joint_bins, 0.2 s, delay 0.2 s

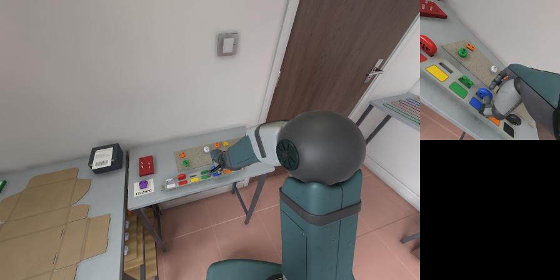R joints -24 20 128 -9 -1, 511 217 37, 7 2 -100, 91 41 7, 12, tips 18 27 107, 18 64 108, 6 44 66. Torso joints 507. Base. Head 7 44. Camera 21 183 683, 71 9 -69, 12 -99 0

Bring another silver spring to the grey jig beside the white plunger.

111 136 110 138 112 28 128 128 128 128 128 128 128 128 129 128 128 128 128 128 128
